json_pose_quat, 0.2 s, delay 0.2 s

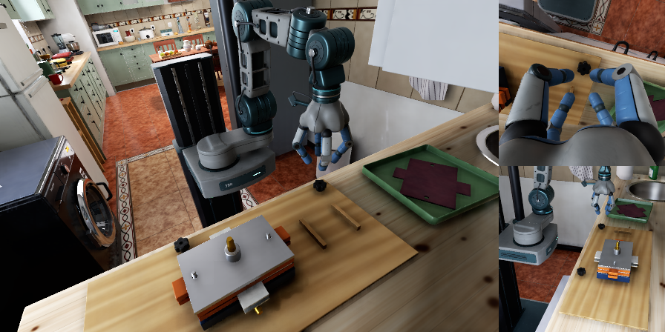R 401 182 123, 0 0 -100, 53 85 -1, 44, tips 0 -31 158, 31 0 157, 0 32 158, -32 0 158. Base. Camera 798 -184 484, -76 31 -58, 45 89 -11
{"arm": {"position": [0.401, 0.182, 0.123], "rotation": [0.001, -0.278, -0.961, 0.003], "gripper": 0.044, "thumb": [0.000, -0.031, 0.158], "index": [0.031, 0.000, 0.157], "middle": [0.000, 0.032, 0.158], "ring": [-0.032, 0.000, 0.158]}, "base": [0.000, 0.000, 0.000]}

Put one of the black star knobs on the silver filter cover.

{"arm": {"position": [0.399, 0.186, 0.089], "rotation": [0.001, -0.269, -0.963, 0.002], "gripper": 0.045, "index": [0.032, 0.000, 0.158]}}
